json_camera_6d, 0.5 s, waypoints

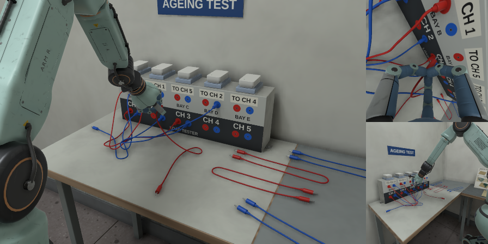R -86 -43 1067, 36 42 84, 91 -34 -22, 0, tips 0 -8 132, 6 3 130, -6 7 133. Base. Camera 546, -3 -90 -43
{"arm": {"position": [-0.086, -0.043, 1.067], "rotation": [-0.192, -0.843, 0.502, 0.914, -0.340, -0.221], "gripper": 0.000, "thumb": [0.000, -0.008, 0.132], "index": [0.006, 0.003, 0.130], "middle": [-0.006, 0.007, 0.133]}, "base": [0.000, 0.000, 0.000]}

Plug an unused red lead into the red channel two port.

{"arm": {"position": [-0.139, -0.020, 1.156], "rotation": [-0.065, -0.887, 0.458, 0.910, -0.241, -0.338], "gripper": 0.000, "thumb": [0.000, 0.003, 0.124], "index": [-0.006, -0.003, 0.120], "middle": [0.008, -0.005, 0.119]}, "base": [0.000, 0.000, 0.000]}
